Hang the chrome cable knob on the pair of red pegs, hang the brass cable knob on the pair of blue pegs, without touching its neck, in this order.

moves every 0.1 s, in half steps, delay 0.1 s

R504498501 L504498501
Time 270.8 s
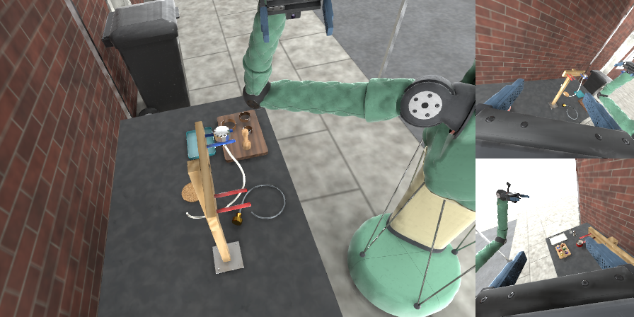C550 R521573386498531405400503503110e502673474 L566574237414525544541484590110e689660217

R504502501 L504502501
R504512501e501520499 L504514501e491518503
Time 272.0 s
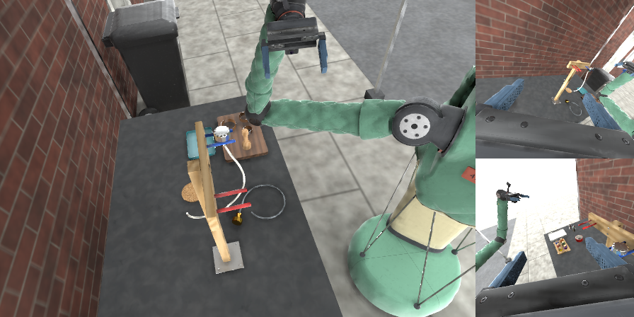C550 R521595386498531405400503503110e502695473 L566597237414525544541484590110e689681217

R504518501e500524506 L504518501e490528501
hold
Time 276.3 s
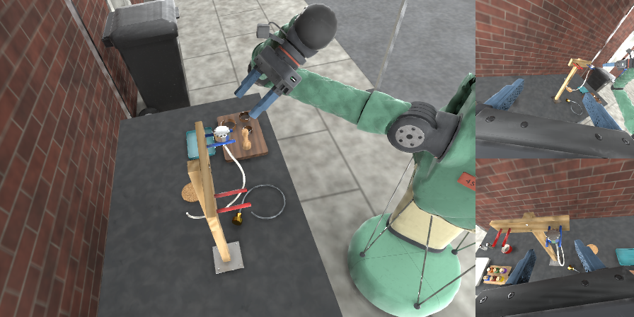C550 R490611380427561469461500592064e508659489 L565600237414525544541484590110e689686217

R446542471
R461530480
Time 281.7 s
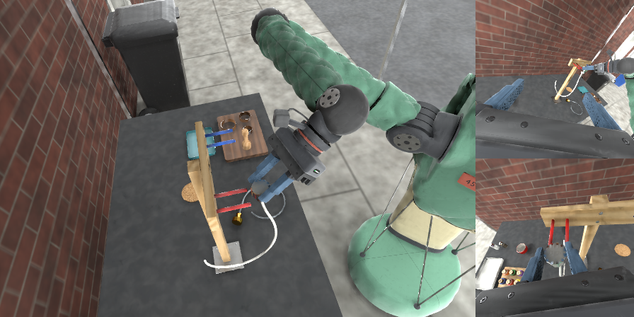C550 R496622331428561468460500591038e515610471 L565600237414525544541484590110e689686217

R503496503
hold
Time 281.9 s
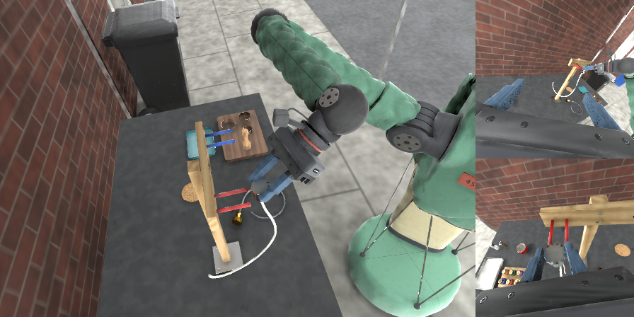C550 R496622331428561468460500591038e515610471 L565600237414525544541484590110e689686217

hold
hold
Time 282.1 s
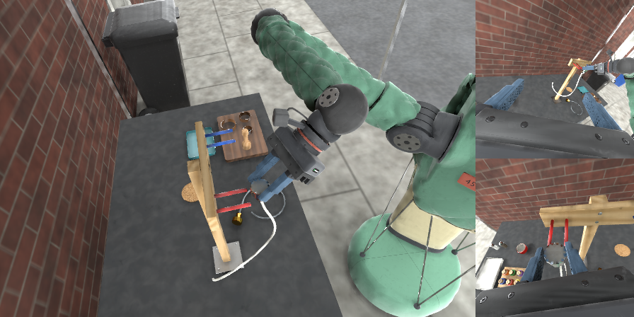C550 R496622331428561468460500591038e515610471 L566600237414525544541484590110e689686217

hold
hold
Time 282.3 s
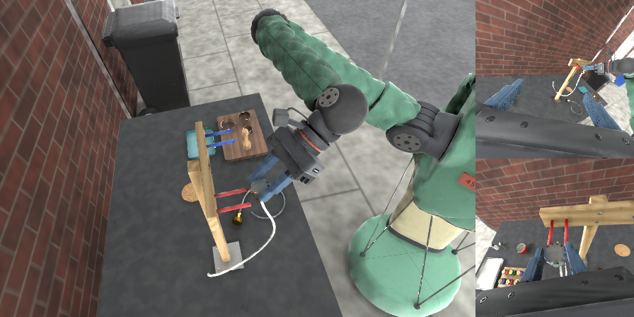C550 R496622331428561468460500591038e515610471 L566600237414525544541484590110e689686217

hold
hold
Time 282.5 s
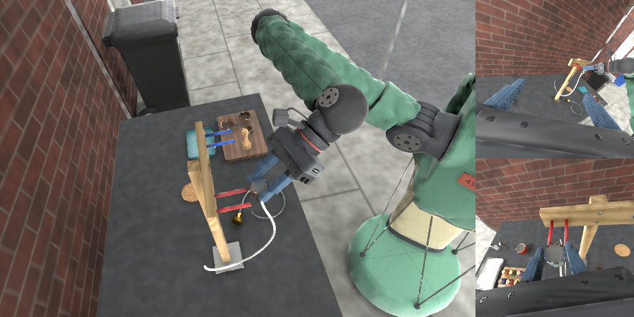C550 R496622331428561468460500591038e515610471 L566600237414525544541484590110e689686217

hold
R490498496
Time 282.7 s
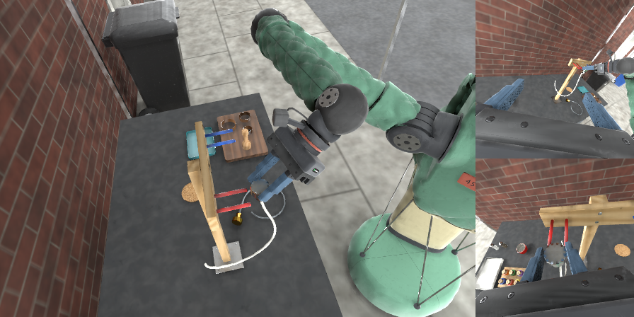C550 R496622331428561468460500591038e515610471 L566600237414525544541484590110e689686217

R476498493
R460498491
